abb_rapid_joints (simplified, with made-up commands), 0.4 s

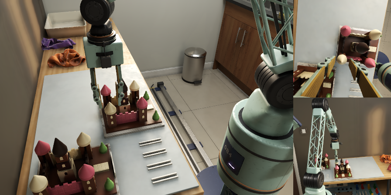R joints 20 22 122 0 36 70, 594 -208 942, 0 0 -100, -100 1 0, 57. Torso joints 22. Base. Camera 646 480 1454, -23 -77 -60, -96 28 0
MoveAbsJ [20.3,22.2,121.9,0.1,35.7,70.1], v10, fine, tool0;
g_MoveTo 56.8;
Set_torso [22.4];
Set_base [0.0,0.0,0.0];

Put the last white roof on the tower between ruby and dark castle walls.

MoveAbsJ [20.2,16.2,116.3,0.0,47.6,70.2], v300, fine, tool0;
g_MoveTo 94.9;
Set_base [0.1,0.0,0.0];
